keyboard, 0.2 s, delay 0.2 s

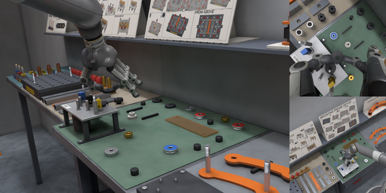R -146 261 1057, 9 92 39, 99 -3 -16, 31, tips 0 -30 158, 30 101 174, 0 25 161, -30 96 176. Base. Camera 388, -2 27 96, 100 9 0

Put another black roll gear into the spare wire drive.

> a21 f1 w4 q5 x15
